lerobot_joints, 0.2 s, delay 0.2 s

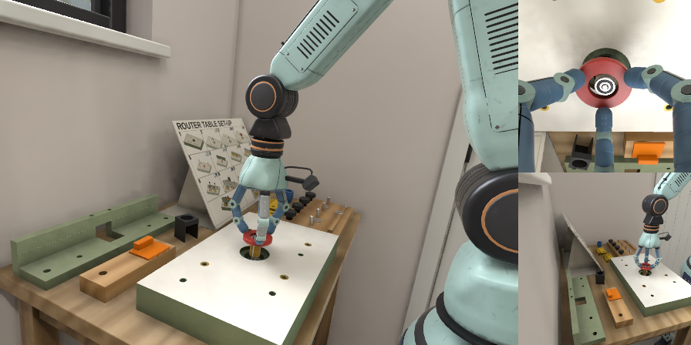R joints 8 2 129 2 38 -64, 323 -51 66, 0 -1 -100, 59 81 -1, 42, tips 0 -28 146, 26 14 146, -25 14 146. Torso joints 171. Base. Camera 167 481 312, 29 -93 -23, -94 -32 10
{"j1.pos": 8.5, "j2.pos": 1.8, "j3.pos": 128.9, "j4.pos": 1.9, "j5.pos": 38.3, "j6.pos": -63.7, "grip.pos": 29, "thumb_x.pos": 0.0, "thumb_y.pos": -28.5, "thumb_z.pos": 145.8, "index_x.pos": 25.9, "index_y.pos": 13.7, "index_z.pos": 145.9, "middle_x.pos": -25.3, "middle_y.pos": 13.8, "middle_z.pos": 145.9, "t1.pos": 171.3, "forward.pos": 0.0, "left.pos": 0.0, "turn_left.pos": 0.0}

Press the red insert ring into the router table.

{"j1.pos": 8.5, "j2.pos": 3.5, "j3.pos": 129.6, "j4.pos": 2.8, "j5.pos": 35.7, "j6.pos": -64.4, "grip.pos": 19, "thumb_x.pos": 0.0, "thumb_y.pos": -18.5, "thumb_z.pos": 142.6, "index_x.pos": 10.9, "index_y.pos": 6.7, "index_z.pos": 139.8, "middle_x.pos": -10.3, "middle_y.pos": 5.9, "middle_z.pos": 139.9, "t1.pos": 171.3, "forward.pos": 0.0, "left.pos": 0.0, "turn_left.pos": 0.0}
